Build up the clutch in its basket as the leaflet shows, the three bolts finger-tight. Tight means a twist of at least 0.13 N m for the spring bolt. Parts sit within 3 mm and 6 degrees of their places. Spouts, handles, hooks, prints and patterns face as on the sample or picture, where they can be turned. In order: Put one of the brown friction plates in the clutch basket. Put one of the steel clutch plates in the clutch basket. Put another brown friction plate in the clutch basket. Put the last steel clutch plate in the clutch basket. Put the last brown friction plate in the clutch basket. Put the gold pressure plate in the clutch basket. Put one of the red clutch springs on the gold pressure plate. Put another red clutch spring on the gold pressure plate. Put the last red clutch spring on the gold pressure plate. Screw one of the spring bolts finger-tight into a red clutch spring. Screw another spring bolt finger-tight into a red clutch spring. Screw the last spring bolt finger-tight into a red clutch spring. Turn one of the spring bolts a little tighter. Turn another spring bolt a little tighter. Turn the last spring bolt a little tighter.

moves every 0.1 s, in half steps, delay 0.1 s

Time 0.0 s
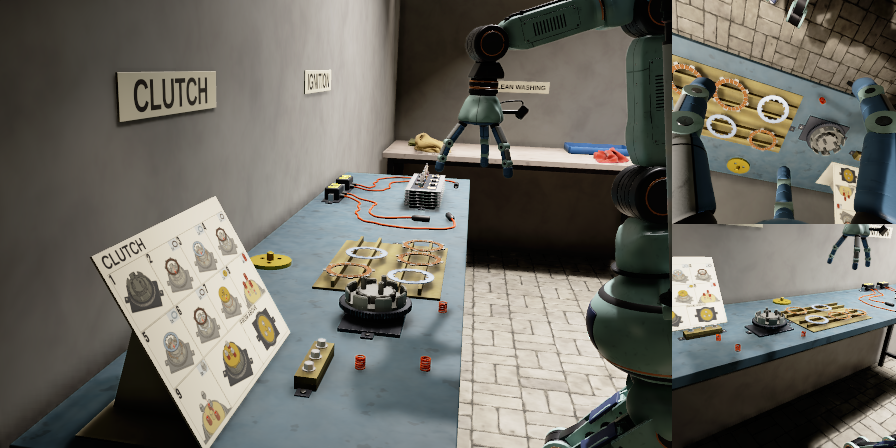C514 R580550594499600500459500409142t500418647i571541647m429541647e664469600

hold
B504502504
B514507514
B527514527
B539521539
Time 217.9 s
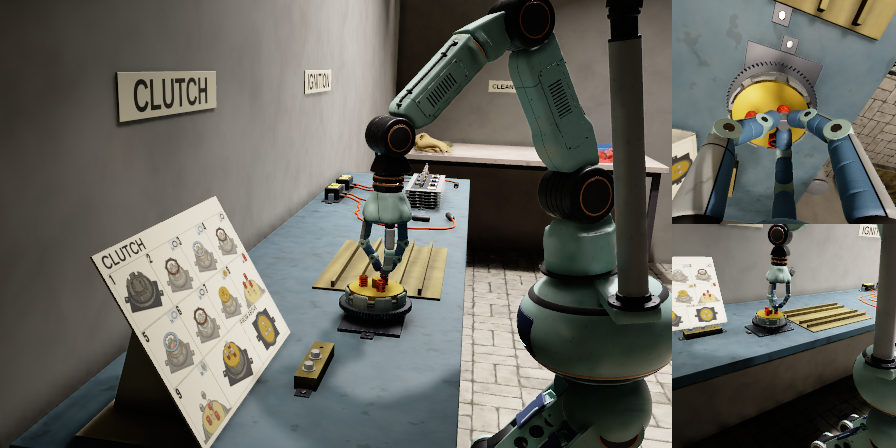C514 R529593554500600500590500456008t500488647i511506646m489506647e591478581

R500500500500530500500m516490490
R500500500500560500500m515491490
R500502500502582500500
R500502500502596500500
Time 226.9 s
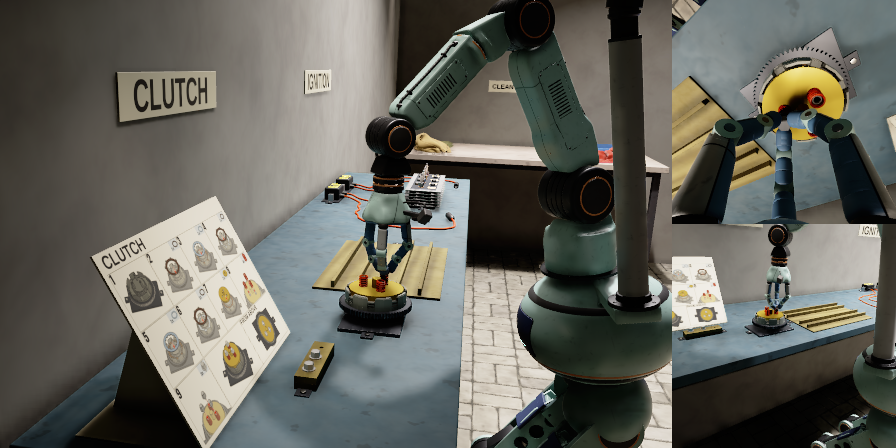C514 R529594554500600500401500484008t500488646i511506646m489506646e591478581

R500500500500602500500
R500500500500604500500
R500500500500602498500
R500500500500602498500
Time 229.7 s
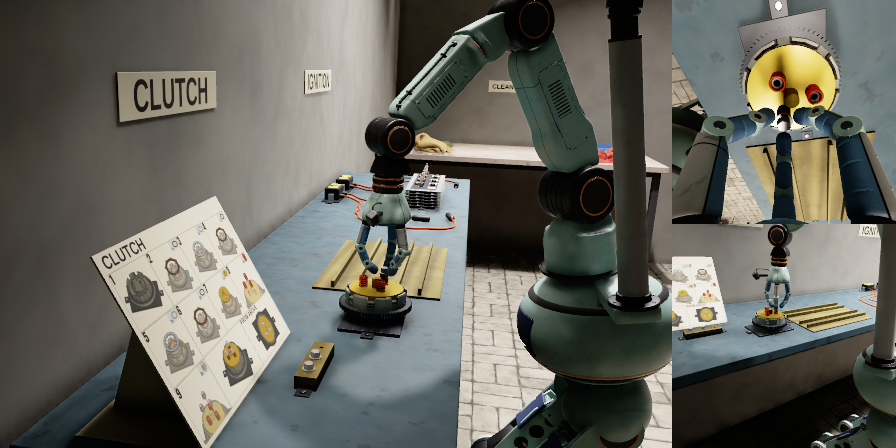C514 R529594554500600500431500572023t500481647i517510646m483510646e591478581

R500500500500396500500
R500500500500394500500
R500500500500394500500
R500500500500394500500
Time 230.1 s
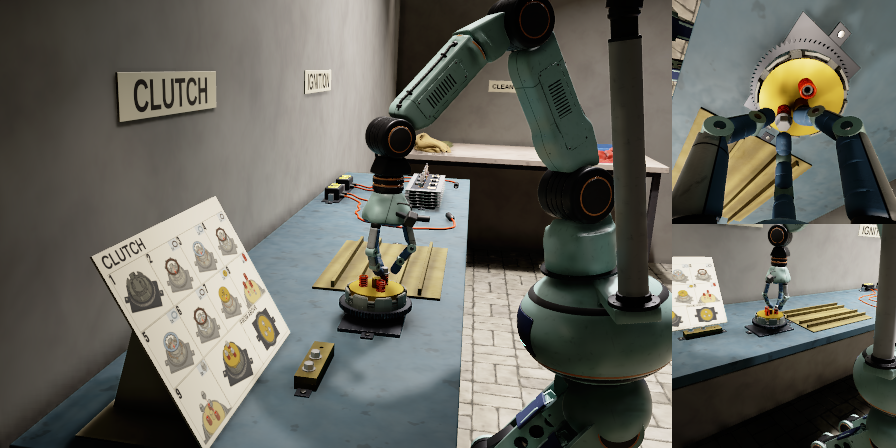C514 R529594554500600500400500501023t500481647i517510646m483510646e591478581

R500500500499394498500
R500500500500396498500
R500500500500396500500
R500500500498392500500
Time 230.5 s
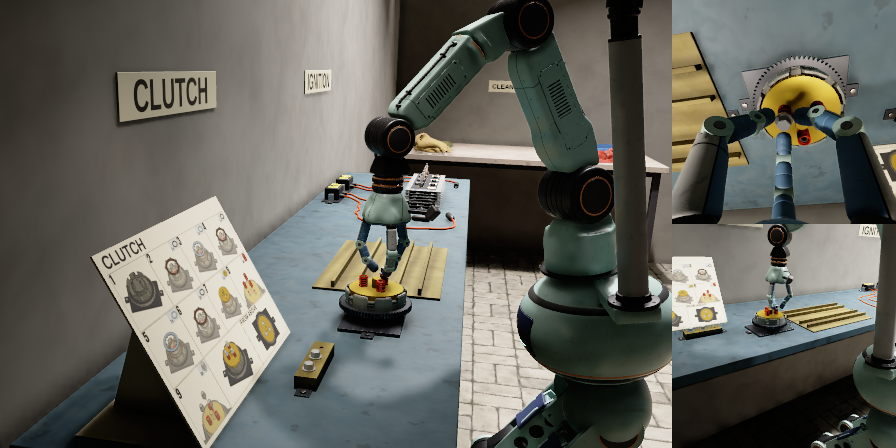C514 R529594554500600500429500430023t500481647i517510646m483510646e590478581

R500500500498392500500
R500500500500394500500
R500500500500396500500
R500500500500394500500
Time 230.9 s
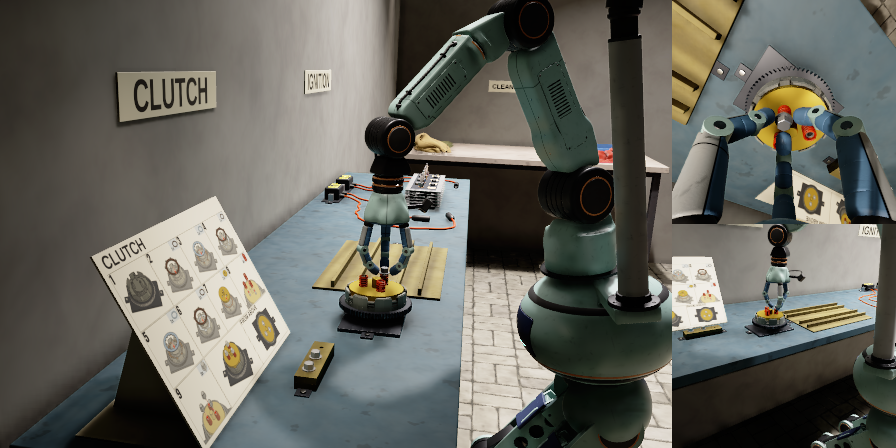C514 R529594554500600500501500400023t500481647i517510646m483510646e591478581

R500500500500394500500
R500500500500396500500
R500500500498402500500
R500500500498418500500
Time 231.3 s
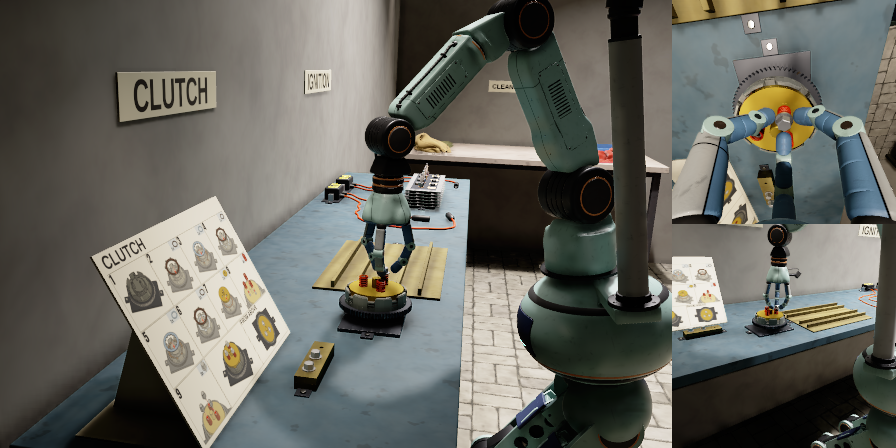C514 R529594554500600500572500431023t500481647i517510646m483510646e591478581

R500500500500452500500
R500500500500482500500
hold
hold
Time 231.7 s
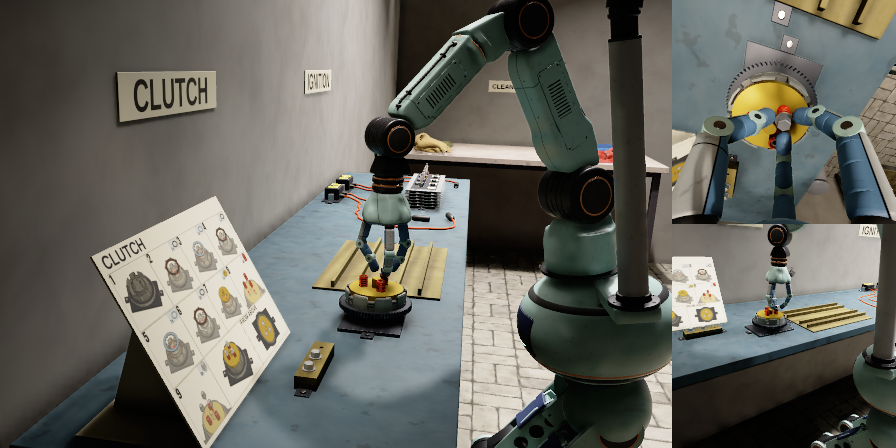C514 R529594554500600500590499456023t500481647i517510646m483510646e590478581

Rt500505500i496498500m504498500
hold
Rt500505500
Rt500505500i496498500m504498500
Rt500505500i496498500m504498500
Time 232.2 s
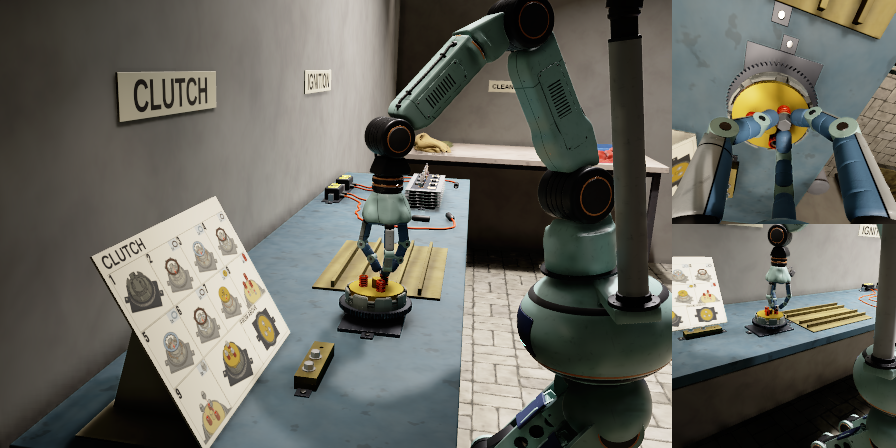C514 R529594554500600500590499456015t500485647i514508646m486508646e590478581

Rt500500499i496498500m504498500
Rt500503499i498498499m502499499
Rt500508496i492495495m508495495
Rt500514494i486492491m514492491
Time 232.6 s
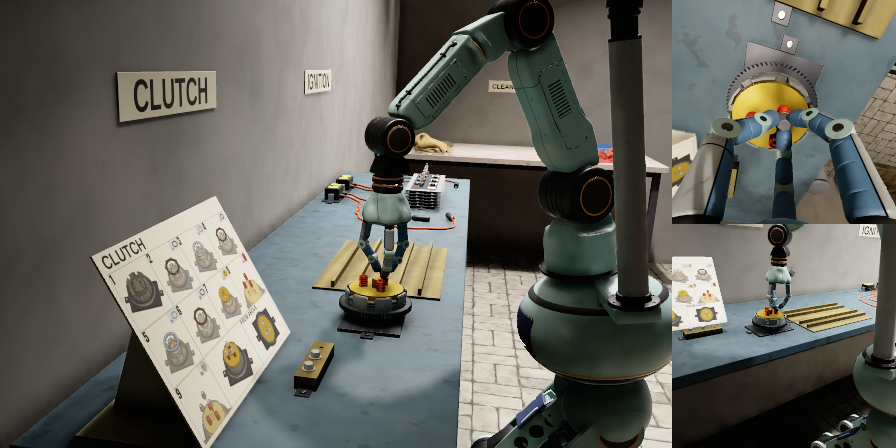C514 R529594554500600500590500456012t500486647i512507647m488507647e591478581

Rt500513494m513492492
R500500500500506500500
R500500498500532500500t500511494
R500500498500560500500
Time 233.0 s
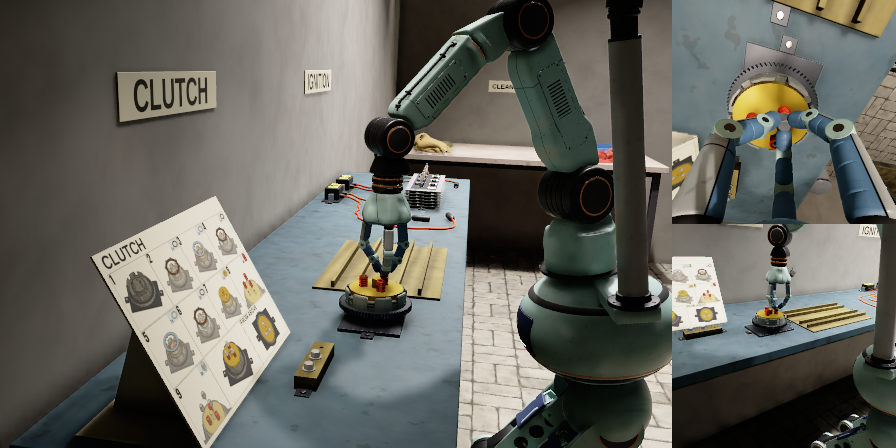C514 R529594554500600500587500451009t500488647i511507646m489506646e590478581

R500500500502584500500t500512494i487492492m513492492
R500500500502600500500t500513493i486491491m514491491
R500500498500606500500
R500500498500606500500
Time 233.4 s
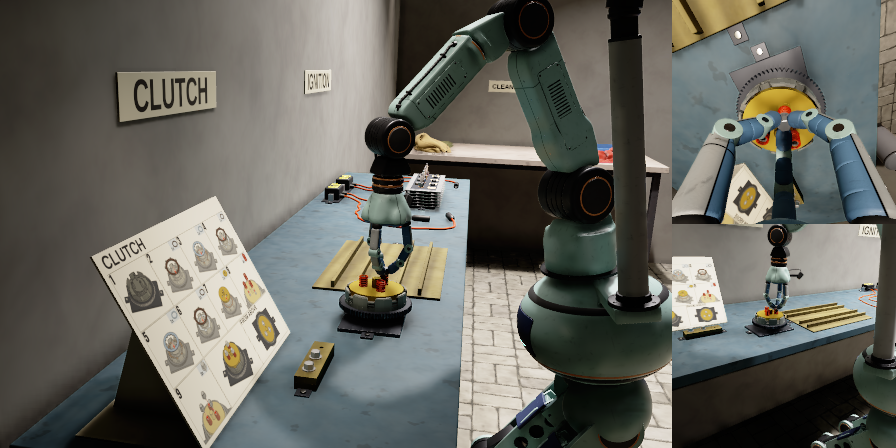C514 R529594554500600500529500404009t500488647i511507646m489506646e590478581

R500500500500606500500m514492491
R500500498500606500500
R500500498502608500500
R500500500502606500500
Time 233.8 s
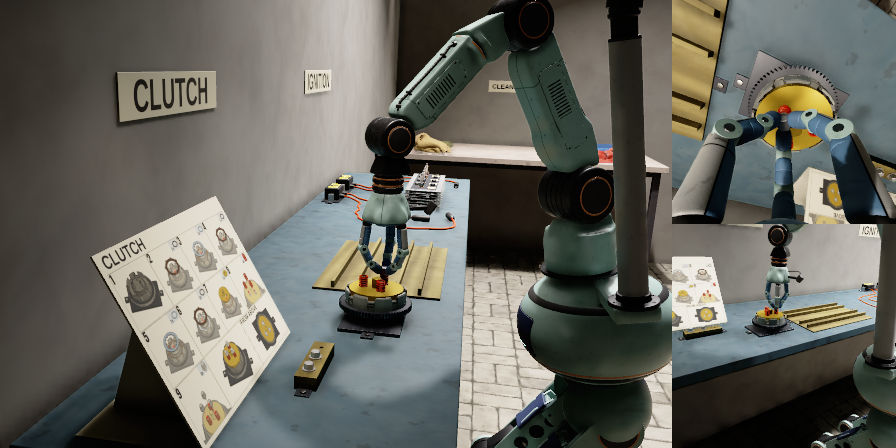C514 R529594554500600500460500408009t500488647i511507646m489506646e591478581

R500500500500606500500
R500500500500606500500
R500500500500598500500
R500500498500584500500
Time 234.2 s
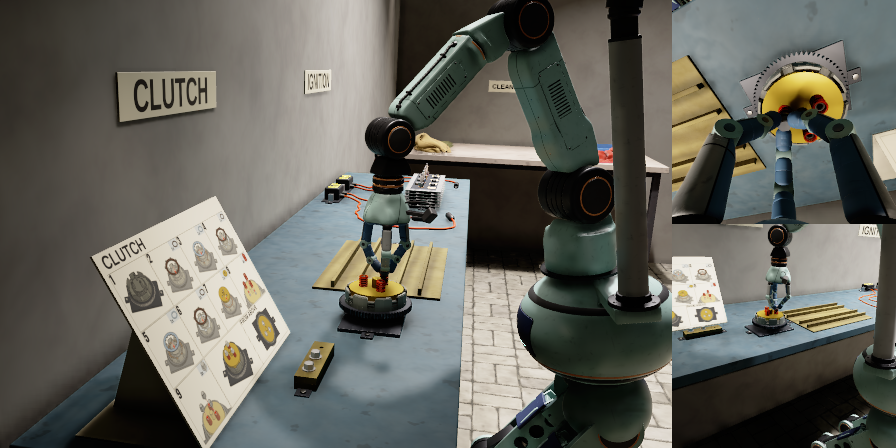C514 R529594554500600500404500471009t500488646i511507646m489506646e591478581

R500500500500550500500
R498500500500516500500
hold
hold
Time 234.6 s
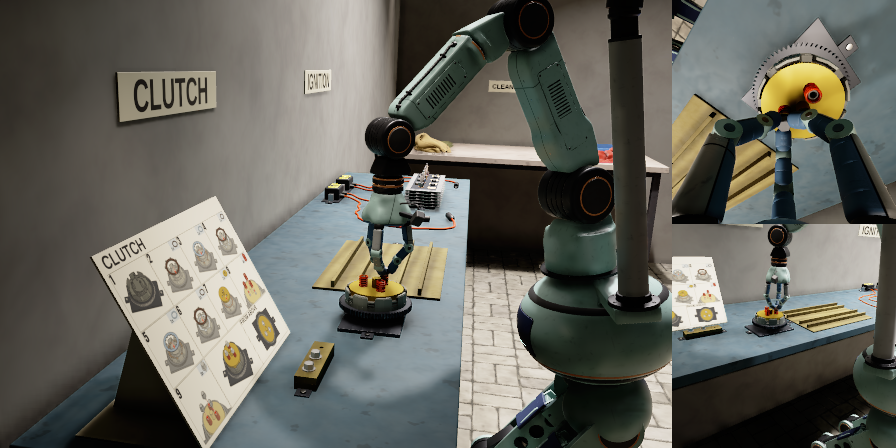C514 R529594554500600500400500494009t500488646i511507646m489506646e590478581

R500500500500530500500
R500500500500564500500
R500500500502586500500
R500500500502600500500
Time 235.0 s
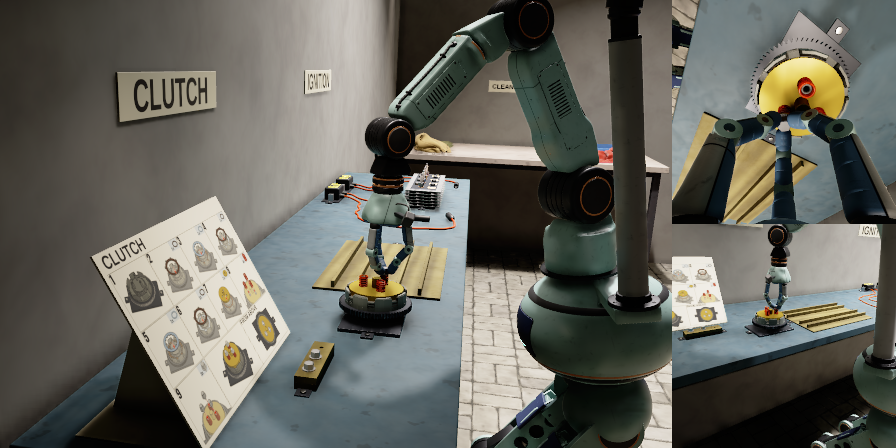C514 R529594554500600500403500525009t500488646i511507646m489506646e590478581

R500500500500606500500i487490491
R500500500500604500500
R500500500502596500500
R500500500502582500500
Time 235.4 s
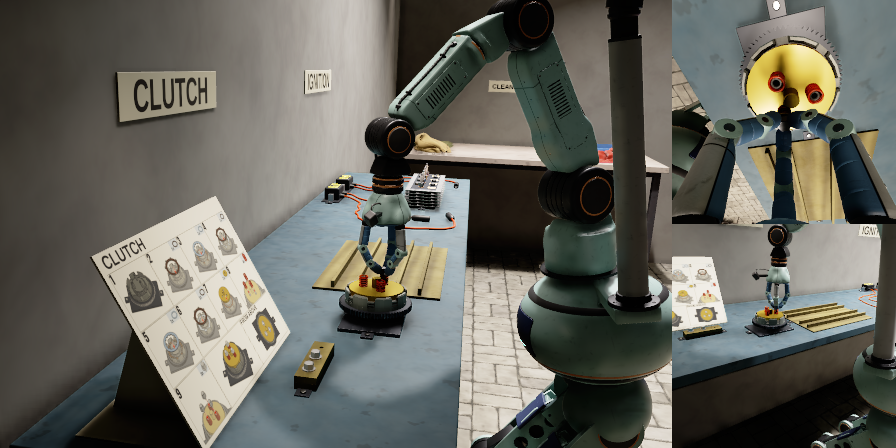C514 R529594554500600500456500590009t500488646i511507646m489506646e590478581

R500500500500550500500
hold
R500500500500502500500
hold
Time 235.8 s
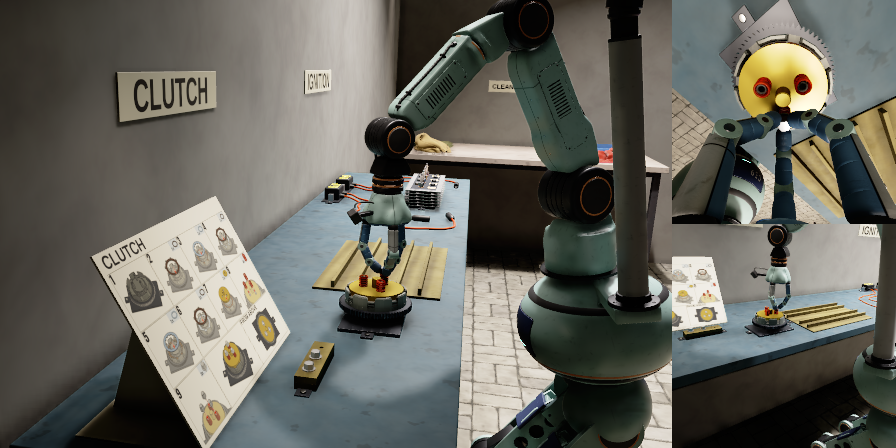C514 R529594554500600500476500597009t500488646i511507646m489506646e590478581

R500500500500508500500
R500500500500544500500
R500500500500584500500
R500500500502602500500
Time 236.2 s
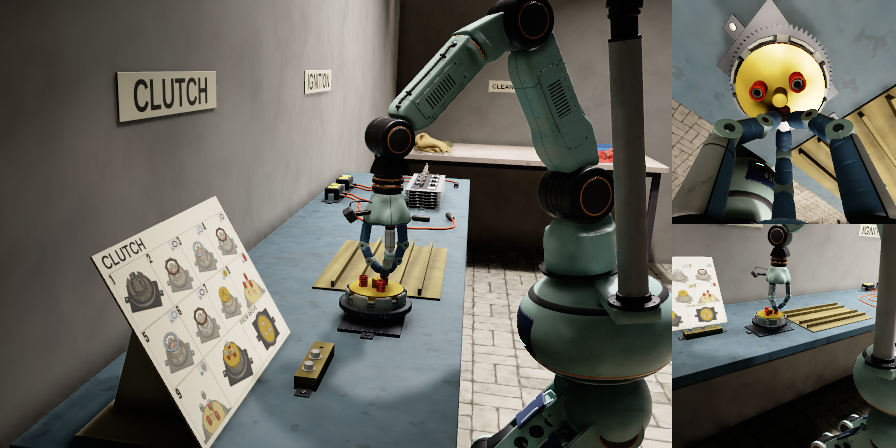C514 R529594554500600500500500600009t500488646i511507646m489506646e590478581

R500500500502606500500
R500500500500606500500
R500500500500600500500
R500500500502564500500
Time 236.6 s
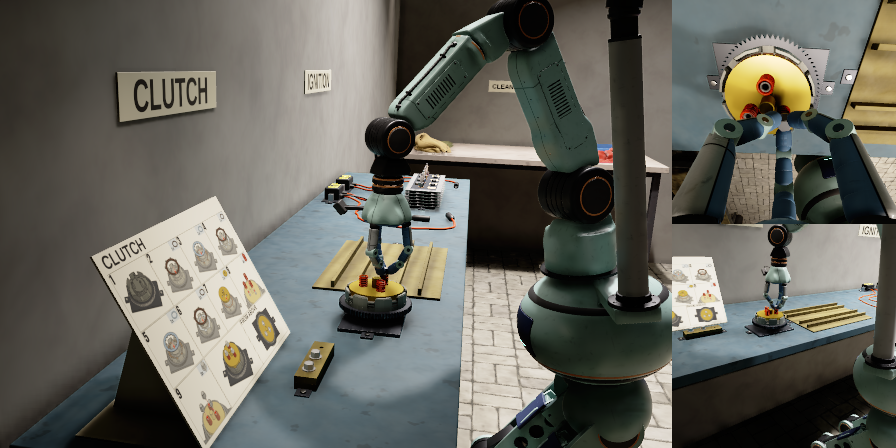C514 R529594554500600500577500564009t500488646i511507646m489506646e590478581

R500500500500522500500i488489492
hold
hold
R500500500500486500500t500510495i490492494m511494494
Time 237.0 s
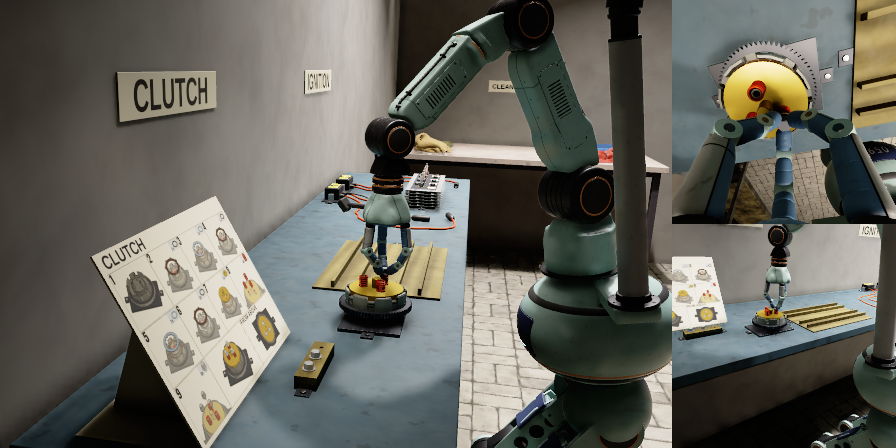C514 R529594554500600499583500556008t500488646i511506646m489506646e590478581

R500500500500468500500t500503498i497497498m504498498
R500500500500438500500t500499500i501501500m499501500
R500500500500410500500t500497500i503502500m497502500
R500500500500398500500t500495500i504503500m496503500
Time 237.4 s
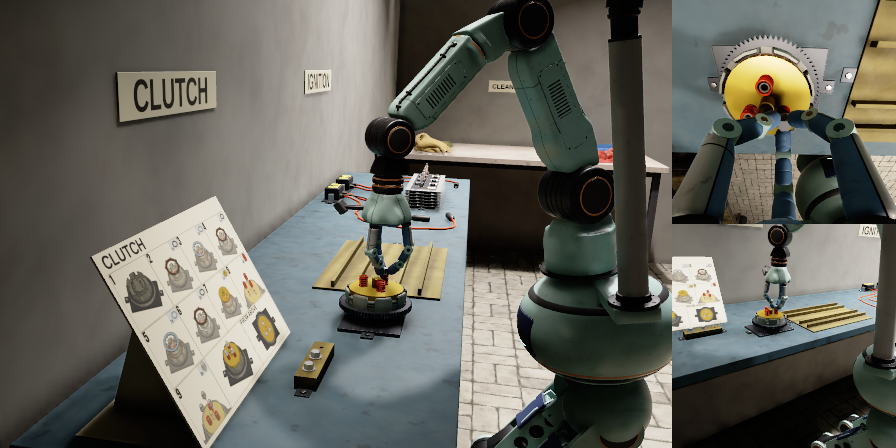C514 R529594554500600500559500581011t500487647i512507646m487506646e590478581

R500500500500394500500
R500500500500394500500t500496500i502501500m498501500
R500500500498394500500m499501500
R500500500498394500500i501500500
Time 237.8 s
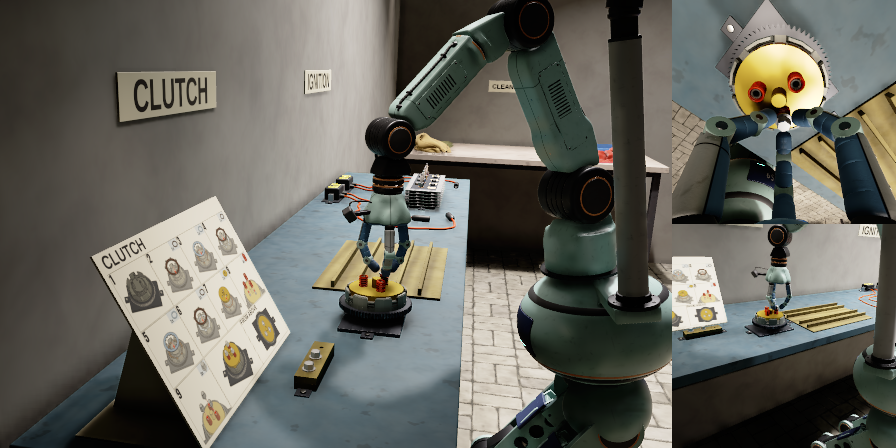C514 R529594554500600500483500599020t500482647i515509646m484509646e590478581

R500500500500394500500i501501501
R500500500500396500500m499501501
R500500500500394500500
R500500500500396500500i501500500
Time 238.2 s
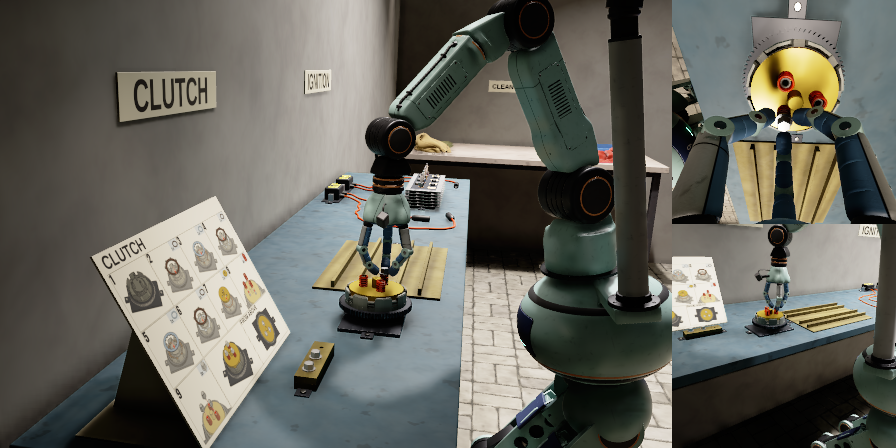C514 R529594554500600500418500557022t500481647i516510647m484509646e591478581

R500500500500394498500
R500500500500394498500
R500500500498394500500
R500500500498394500500
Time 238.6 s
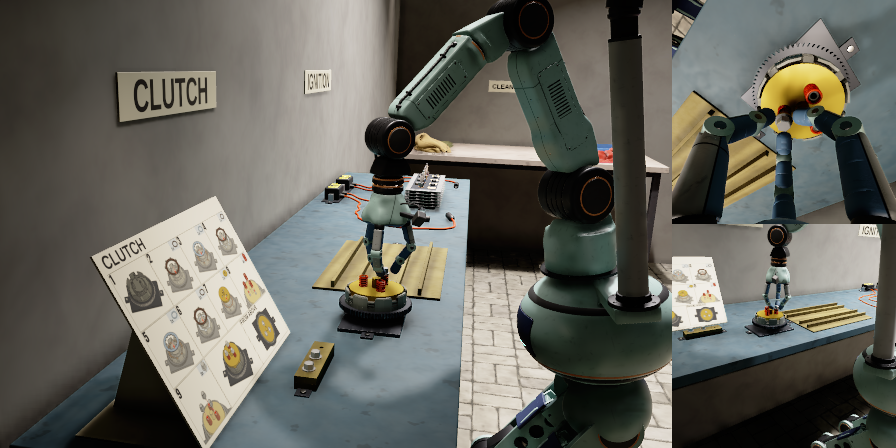C514 R529594554500600500402500480023t500481647i517510646m483510647e590478580

R500500500500396500500
R500500500500396500500
R500500500500394500500
R500500500500394500500
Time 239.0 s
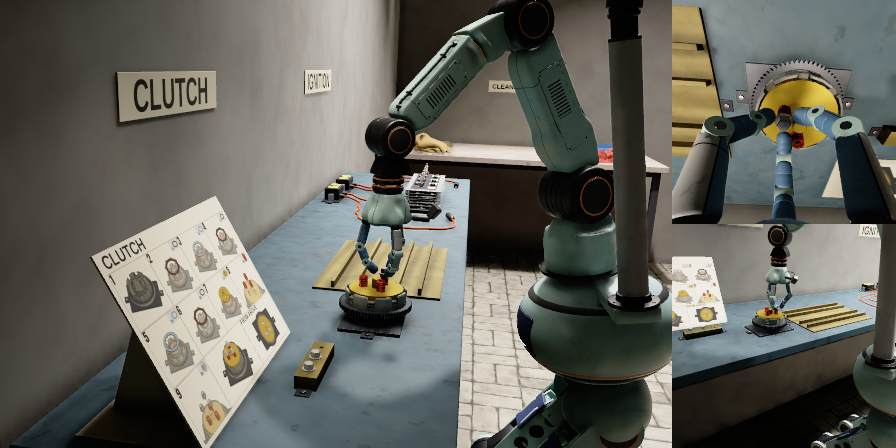C514 R529594554500600500446500416023t500481647i517510646m483510647e591478581

R500500500498396500500
R500500500498394500500
R500500500500394500500
R500500500500394500500
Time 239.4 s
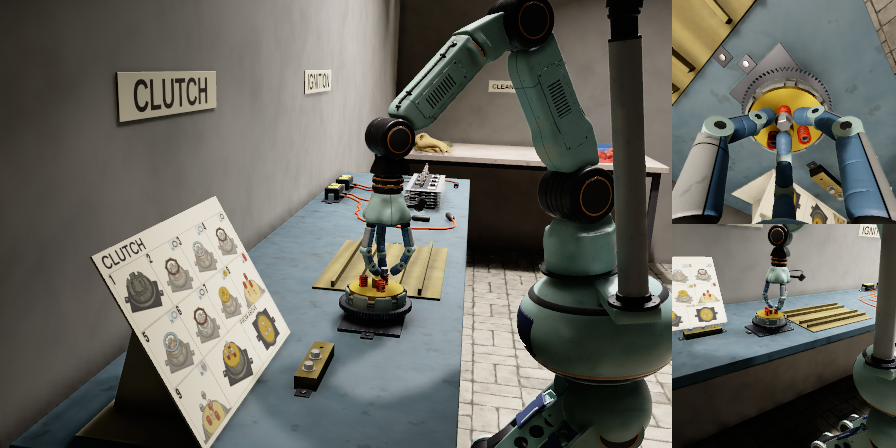C514 R529594554500600499522499403023t500481647i517510646m483510647e591478581

R500500500500396500500
R500500500500404500500
R500500500500416500500
R500500500500450500500
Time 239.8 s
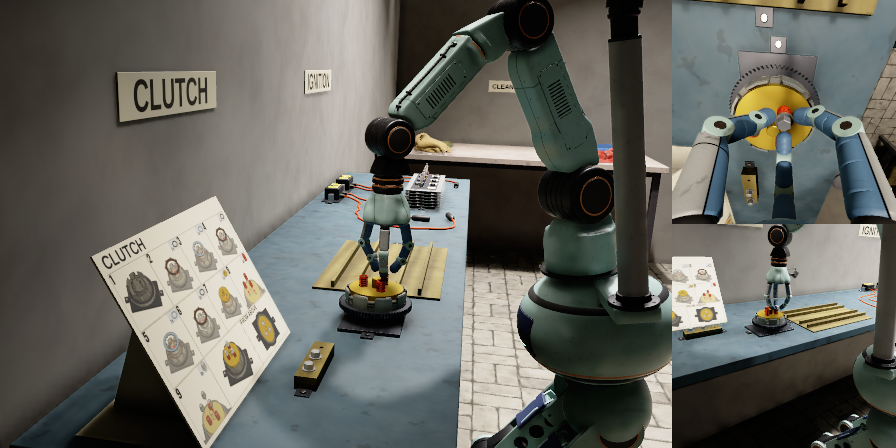C514 R529594554500600500583500444023t500481647i517510646m483510647e590478581

hold
R500500500500498500500
hold
Rt500505500i496498500m505497500
hold
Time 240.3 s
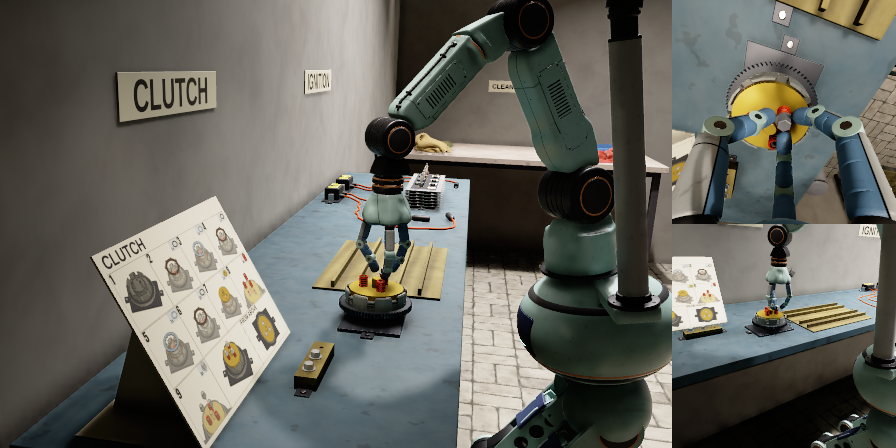C514 R529594554500600500590500456023t500481647i517510646m483510647e590478581

Rt500505500i496498500m505497500
Rt500505500i496498500m505497499
Rt500501500i496498500m505497500
Ri498499500m501499499
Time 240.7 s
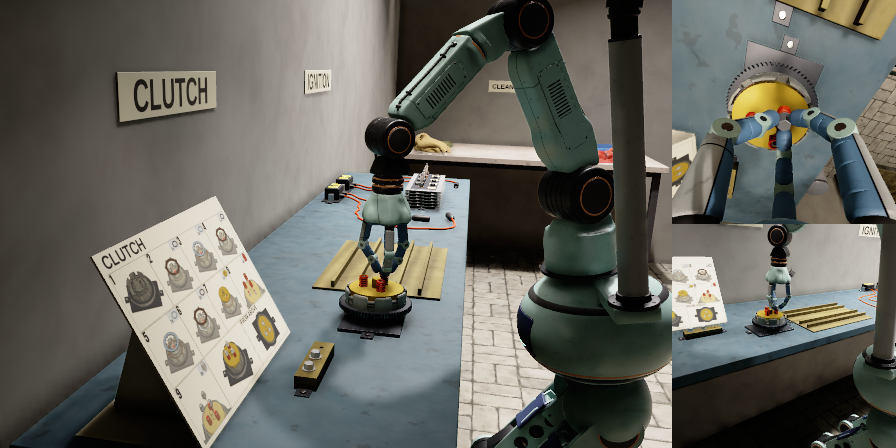C514 R529594554500600500590500456012t500486647i513507647m488507648e590478581

Rt500505497i494496497m507496496
Rt500511495i488493493m513492492
R500502500500506500500t500513494i486492491m515491491
R500500500500532500500t500509495i489494493m512493493
R500500500500560500500
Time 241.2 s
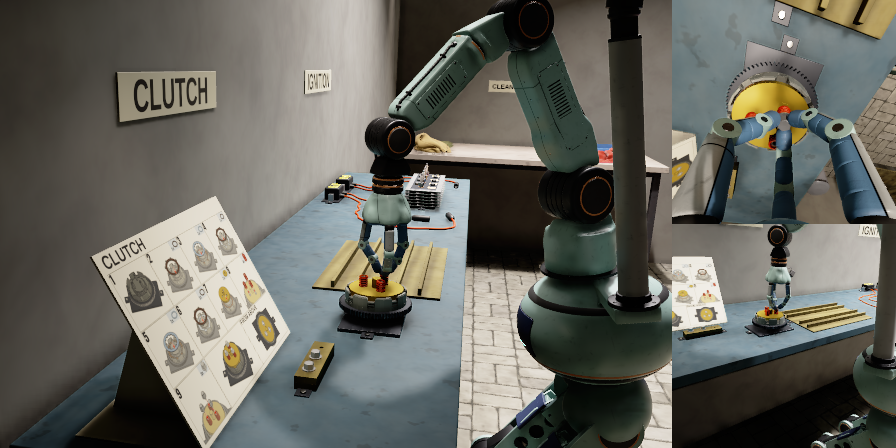C514 R529594554500600500589500455009t500487646i511507646m490506646e590478581

R500500500500584500500i490494494m510494494
R500500500502600500500t500510496i489494494m511494494
R500500500502604500500t500511495i487493493m512493493
R500500500500604500500t500512494i486492491m514492492
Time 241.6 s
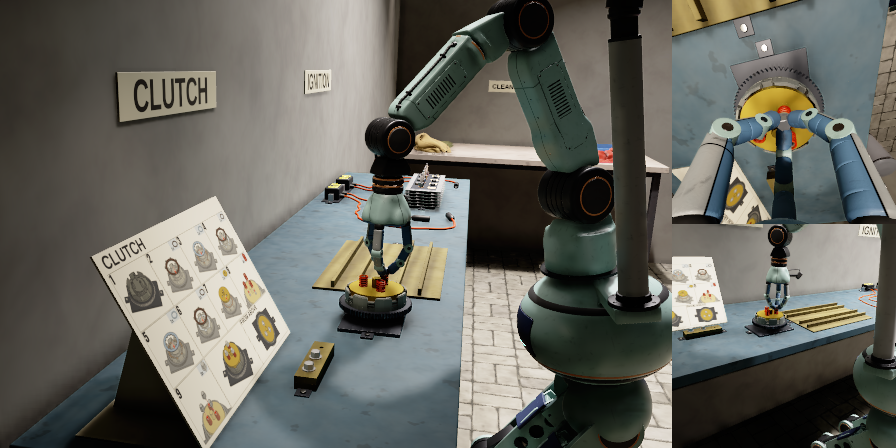C514 R529594554500600500549500413009t500487646i511506646m490506646e590478581

R500502500500598500500t500513493i485491490m514492491
R500502500500584500500
R500500500500548500500
R500500500500516498500
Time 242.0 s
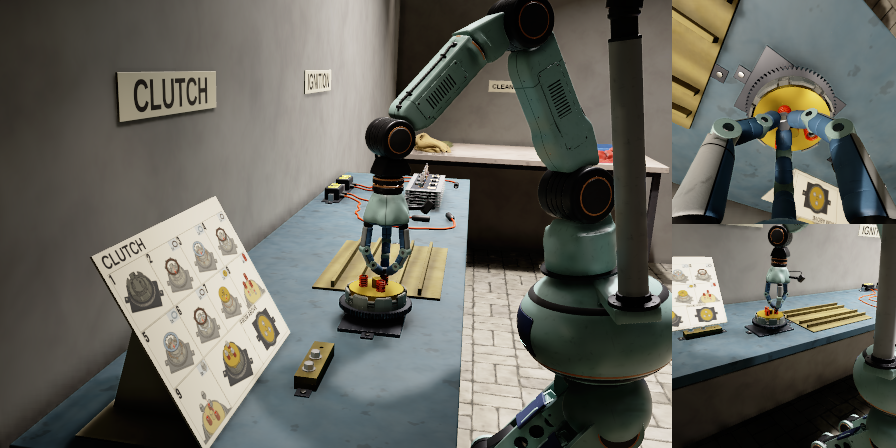C514 R529594554500600500475499403008t500488646i511506646m490505646e591478581

Rt500509496i490494495m509495495
hold
R500500498500504500500
R500502498500530500500i490493494
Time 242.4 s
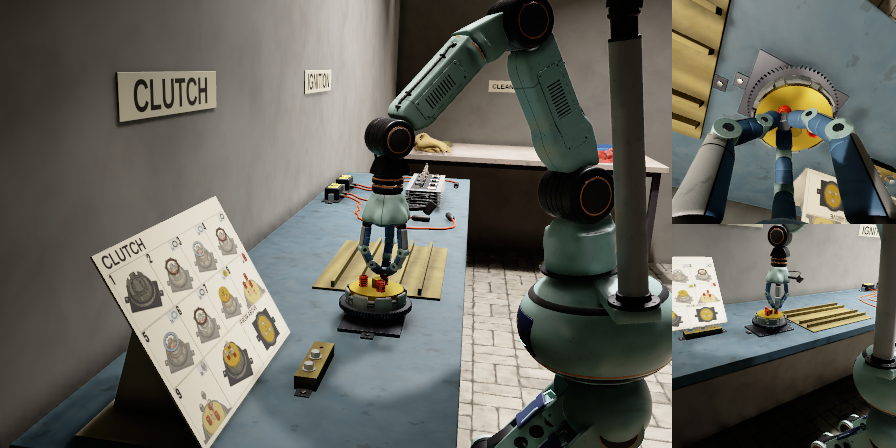C514 R529594554500600500472500404009t500487646i511506646m490506646e590478581

R500502500500560500500
R500502500500584500500t500511495i489493493m511494494
R500502500502600500500t500512494i487492492m513493493
R500502500502606500500t500513493i486491491m514492492
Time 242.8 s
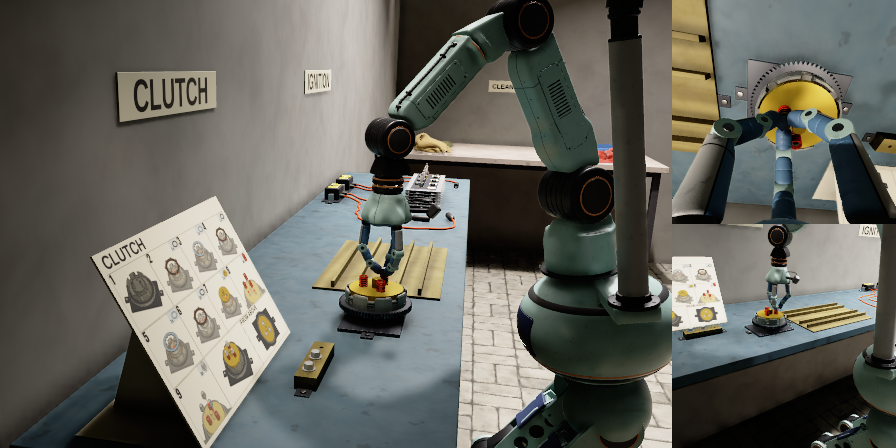C514 R529594554500600500437500422009t500487647i511506646m490505646e590478581

R500502498500604500500
R500502498500596500500
R500502500500584500500
R500502500500550500500
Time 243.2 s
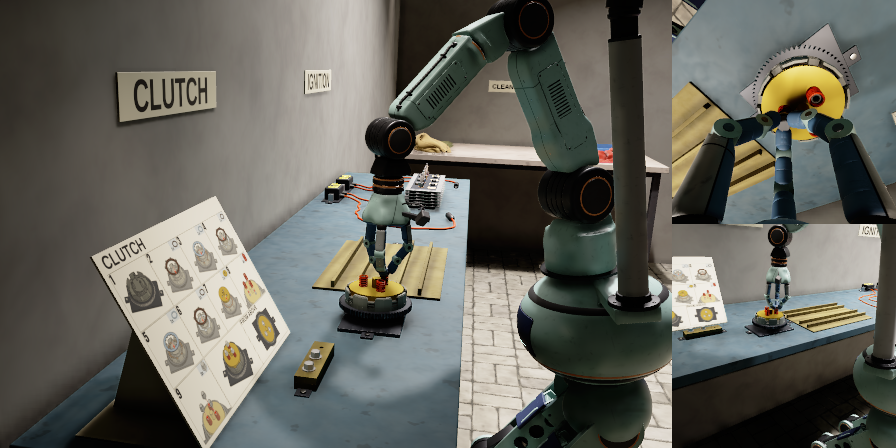C514 R529594554500600500400500496008t500488646i511506646m490505646e590478581

hold
hold
hold
R500500500500530500500
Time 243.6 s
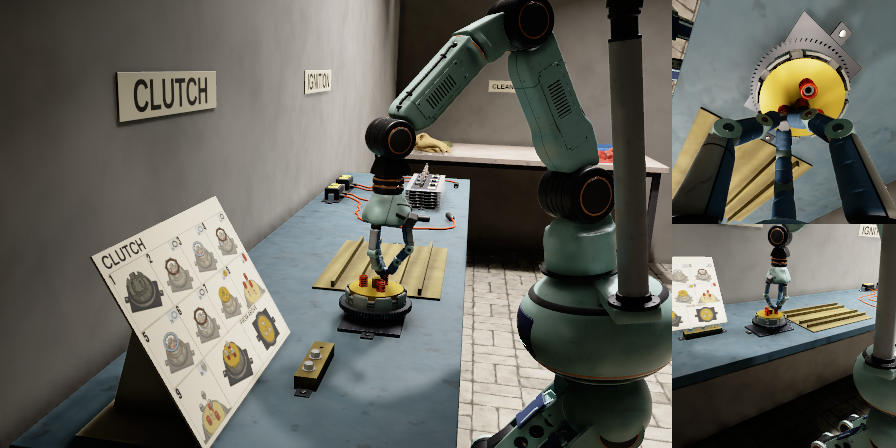C514 R529594554500600500401500511008t500488646i511506646m490506646e590478581

R500500500500564500500
R500502500500586500500t500511494i488492492m512493493
R500502500500598500500t500512493i487491491m513492492
R500502500500606500500t500513493i486491491m514492492
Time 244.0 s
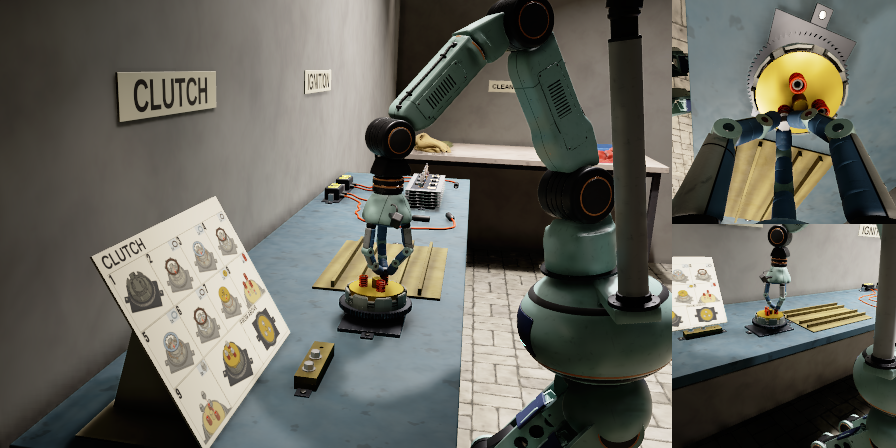C514 R529594554500600500413500549008t500488646i511506646m490506646e590478581

R500502500500606500500
R500500500500596500500
R500500500500582500500
R500500500500548500500
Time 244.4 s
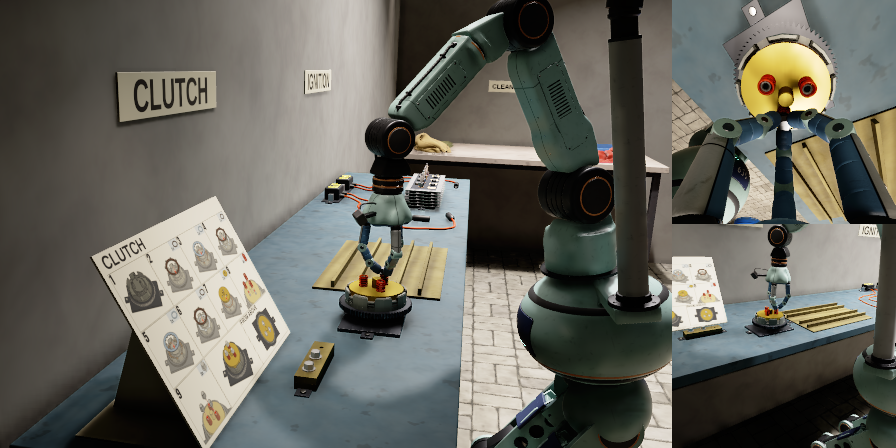C514 R529594554501600500472500596008t500488646i511506646m490506646e590478581

R500500500500518500500
Rt500509495i491493494m509495495
hold
R500500500500506502500
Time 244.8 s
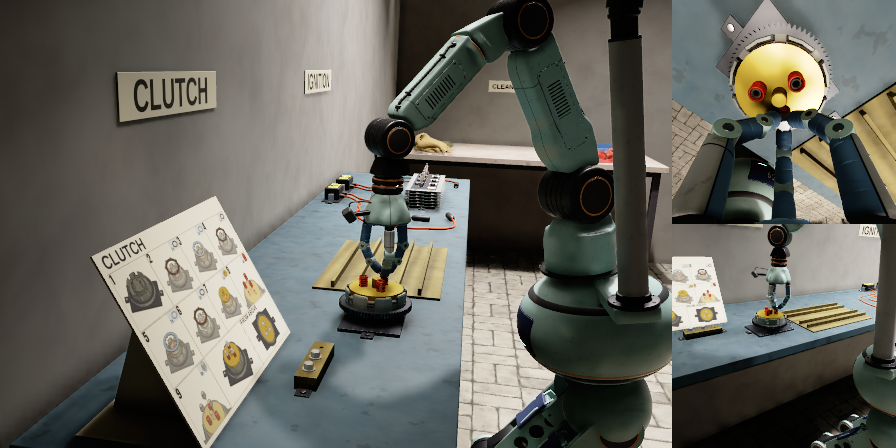C514 R529594554501600500494500600008t500488646i511506646m490506646e590478581

R498502500500538502500m509494495
R498502500502572500500
R500502500502588500500t500510495i490493494m510493495
R500502500500592500500t500512494i488493493m511492493
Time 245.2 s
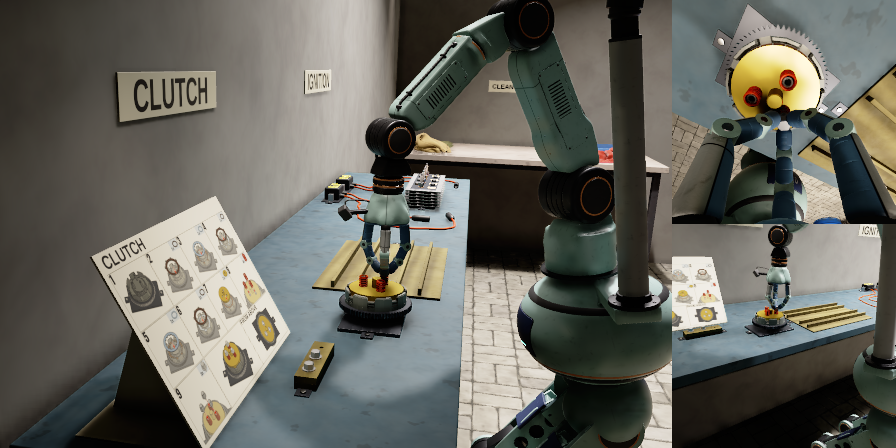C514 R529594554500600500521500598009t500487646i512505646m490506646e590478581

R500502500500592500500t500513494i486492492m513491493
R498502500500588500500t500513493i485492491m513491492
R498502500500552500500
R500502500500518500500
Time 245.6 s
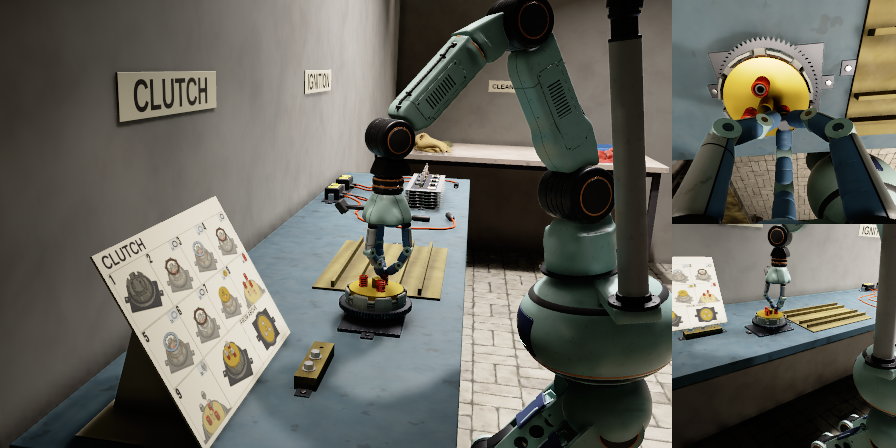C514 R529594554500600500578500562008t500488646i511506646m490506646e590478581

hold
hold
R500502500502486500500t500510495i489494494m510493494
R500500500500468500500t500503498i496498498m504498498
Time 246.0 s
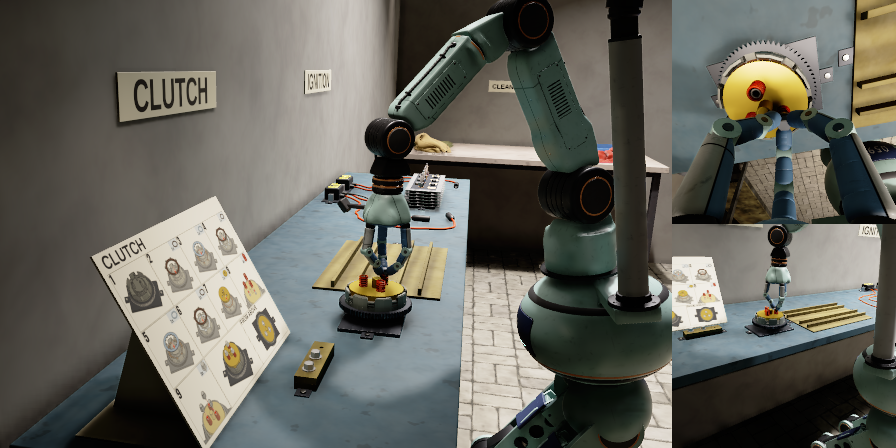C514 R529594554501600500583500556008t500488646i511506645m490506646e590478581

R500500500500436500500t500499500i501500500m499501500
R500502500500408502500t500497500i503501500m498502500
R500502500500396500500t500495500i505502500m497503500
R500500500500396500500
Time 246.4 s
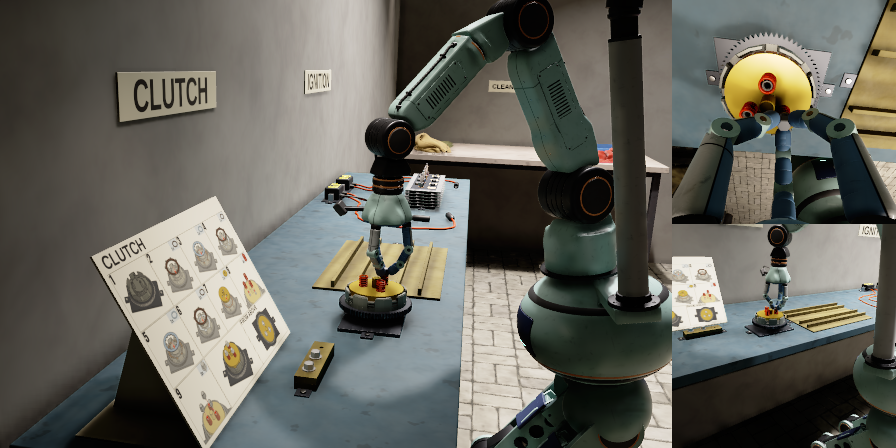C514 R529594554500600500542500591013t500485646i513507646m487506646e590478580

R498500500498394500500m498502500
R500500500498392500500i501500500m497502500
R500500500500394500500t500499500i501500500
R500498500500394500500
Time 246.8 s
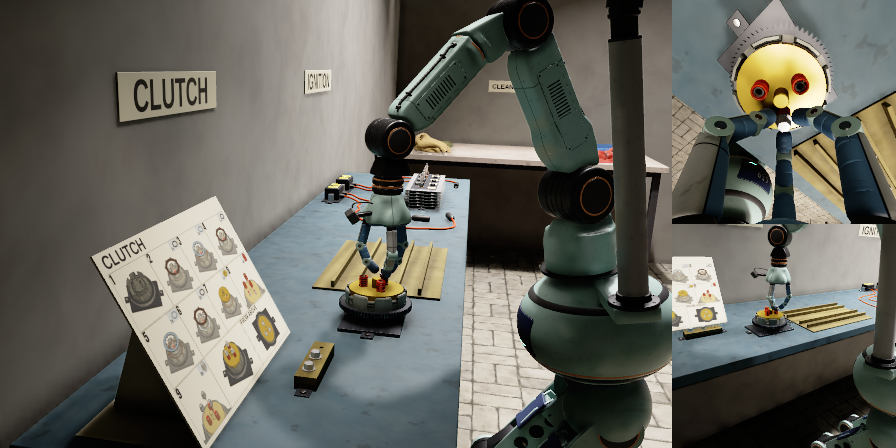C514 R529594554500600500463500593020t500482646i516509646m485509646e590478580

R500500500498396500500i501501500
R500500500498394500500
R500500500500394500500
R500500500500396500500i500501500
